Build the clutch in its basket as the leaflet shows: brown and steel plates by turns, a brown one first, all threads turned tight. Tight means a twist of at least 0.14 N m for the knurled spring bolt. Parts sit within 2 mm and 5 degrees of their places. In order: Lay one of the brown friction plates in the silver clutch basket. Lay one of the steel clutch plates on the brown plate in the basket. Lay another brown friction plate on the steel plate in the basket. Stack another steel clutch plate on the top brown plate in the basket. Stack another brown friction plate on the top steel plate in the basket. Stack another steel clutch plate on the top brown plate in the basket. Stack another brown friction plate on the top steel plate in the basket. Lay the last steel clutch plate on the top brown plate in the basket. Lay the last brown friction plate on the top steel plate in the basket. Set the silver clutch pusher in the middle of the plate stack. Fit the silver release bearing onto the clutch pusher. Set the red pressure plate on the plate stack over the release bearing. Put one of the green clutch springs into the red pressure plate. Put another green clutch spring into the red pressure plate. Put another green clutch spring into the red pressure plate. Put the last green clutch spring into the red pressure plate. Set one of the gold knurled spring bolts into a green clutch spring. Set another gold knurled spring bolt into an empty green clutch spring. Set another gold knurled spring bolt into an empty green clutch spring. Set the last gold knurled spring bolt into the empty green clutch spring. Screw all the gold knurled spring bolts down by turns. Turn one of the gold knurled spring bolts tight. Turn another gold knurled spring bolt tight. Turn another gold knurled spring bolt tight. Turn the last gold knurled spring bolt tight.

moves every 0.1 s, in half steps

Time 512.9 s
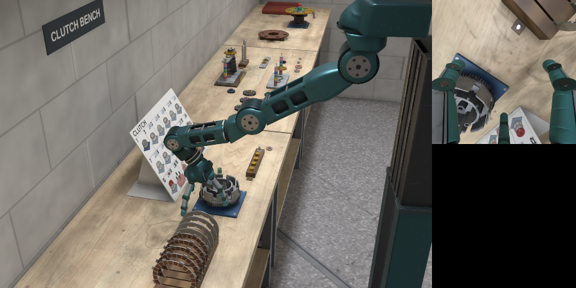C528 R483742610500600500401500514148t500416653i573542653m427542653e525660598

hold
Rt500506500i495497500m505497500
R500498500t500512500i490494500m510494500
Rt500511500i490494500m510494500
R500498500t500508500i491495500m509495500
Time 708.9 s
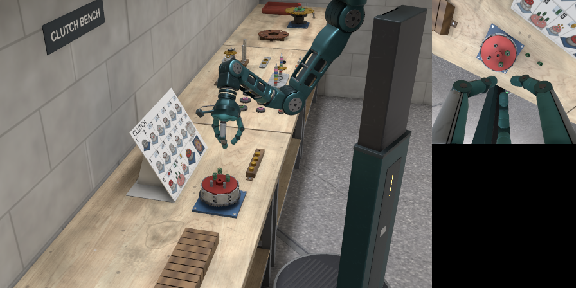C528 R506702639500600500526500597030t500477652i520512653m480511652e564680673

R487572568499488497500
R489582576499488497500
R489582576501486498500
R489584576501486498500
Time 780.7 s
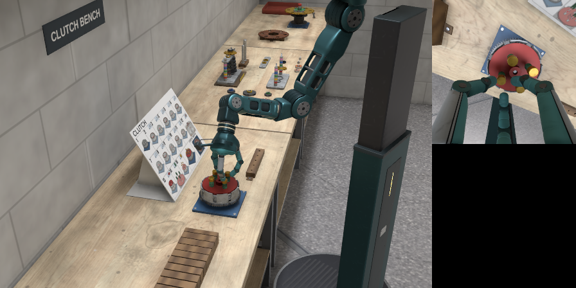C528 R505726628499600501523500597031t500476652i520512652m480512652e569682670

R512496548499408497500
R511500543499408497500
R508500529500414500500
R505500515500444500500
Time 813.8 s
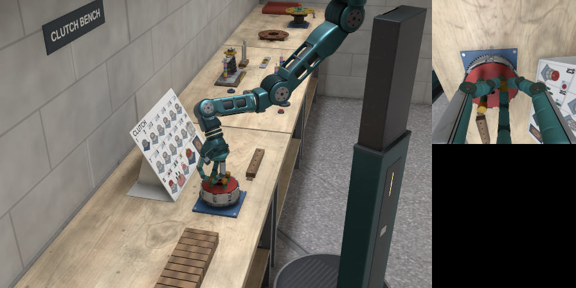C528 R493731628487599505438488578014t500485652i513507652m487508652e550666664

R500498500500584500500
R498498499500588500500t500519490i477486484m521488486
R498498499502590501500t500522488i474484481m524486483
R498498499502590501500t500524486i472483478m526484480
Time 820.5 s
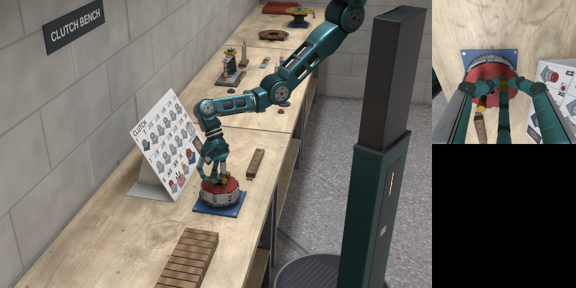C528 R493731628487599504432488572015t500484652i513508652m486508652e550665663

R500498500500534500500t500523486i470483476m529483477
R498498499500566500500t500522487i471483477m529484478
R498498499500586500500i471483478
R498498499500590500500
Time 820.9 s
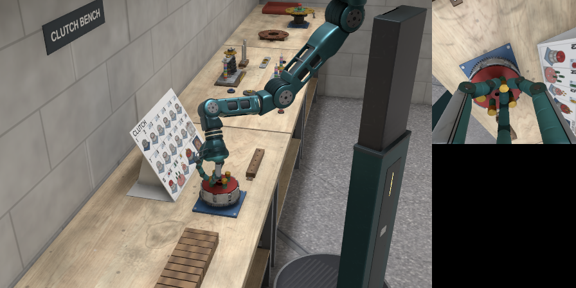C528 R493731628491599510471488595014t500485651i513507652m487508651e553669665

R498498499502588501500
R498498499501588503500
R498498499501590503500
R498496499499590502500
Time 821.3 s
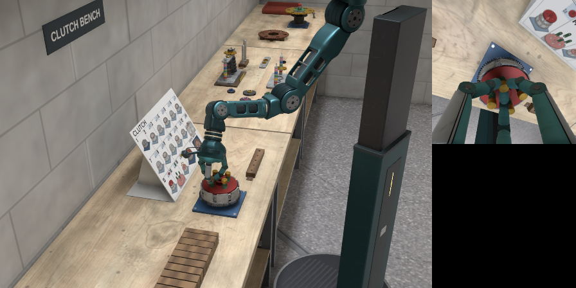C528 R493731628498599514532487594014t500485651i513507652m487508651e559674665

R498496499500590500500
R497496501500582500500
R498496499501554503500
R498496499501522503500
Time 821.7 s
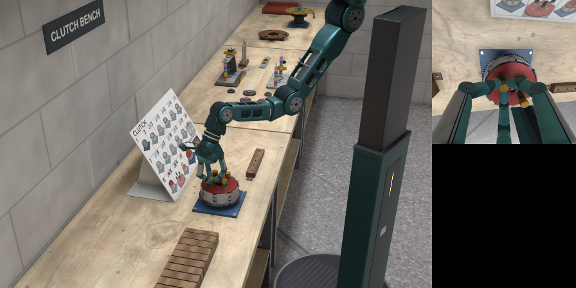C528 R493731628504599514571488569014t500485651i513507652m487508652e562675663

hold
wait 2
Rt500511495i484491491m516491491
Rt500499500i499500500m501500500
Ri501500500m499500500
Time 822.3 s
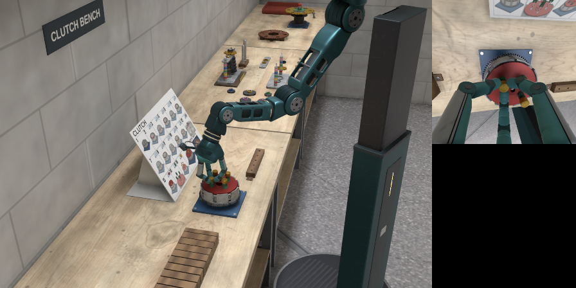C528 R493731628503599514571488569016t500484651i513508652m486508652e562675663

R500498500t500499499i501501499m499500499
Rt500498500i501501499m500500499
hold
Rt500499500
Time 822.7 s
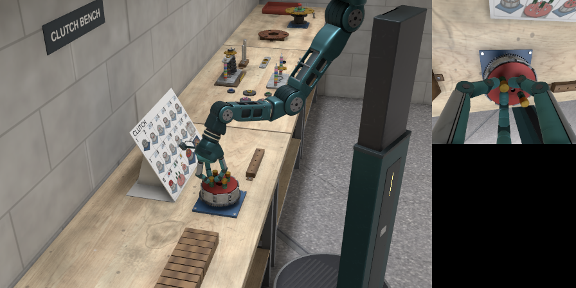C528 R492731628503599514572488569020t500482651i515509652m484510652e562675663

Rt500501500
Rm501499499
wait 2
R500476500t500494500i506503500m495503500
R502450501t500488501i511506500m488507500
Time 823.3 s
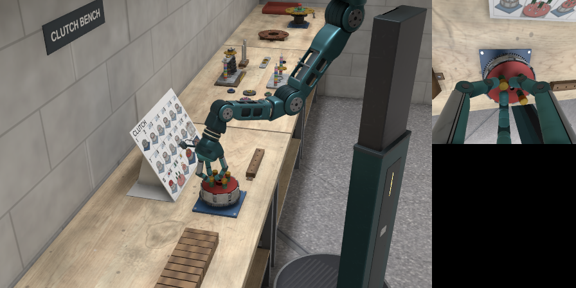C528 R492728628503599514571488569026t500479651i518510652m482511652e562675663

R509426504t500483501i515509501m484509501
R525418509t500485501i513507501
R541414514
R553418517m497502500
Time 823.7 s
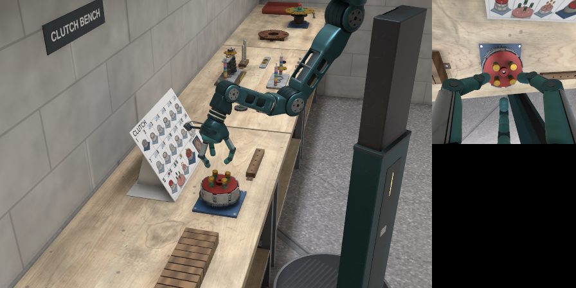C528 R498711630503599513572489569058t500462652i532518653m468518652e563676663

R547436516
R534456510
R517478506
R506492502
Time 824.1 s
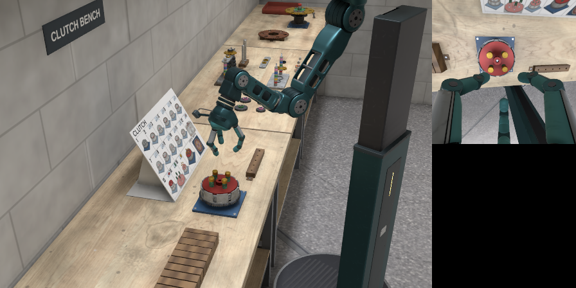C528 R504703633503599513571488569060t500462652i533519653m467519652e565678664

hold
hold
hold
hold
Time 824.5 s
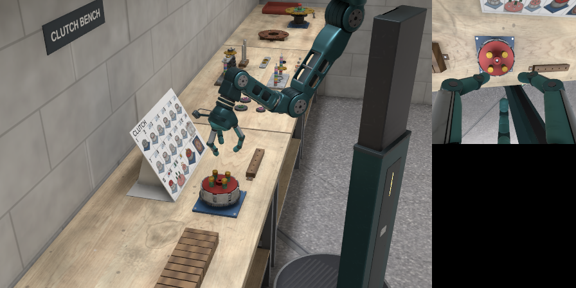C528 R504704632504599514571488569060t500462652i533519653m467519652e565678664

hold
hold
hold
hold
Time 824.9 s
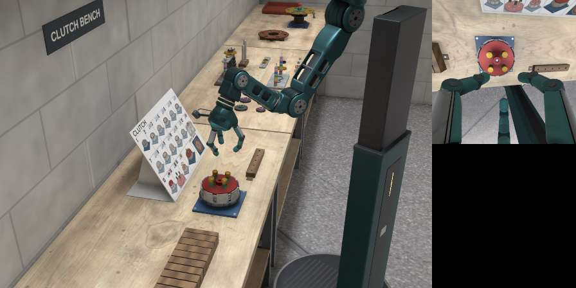C528 R504704632504599514571488569060t500462652i533519653m467519652e565678664

done
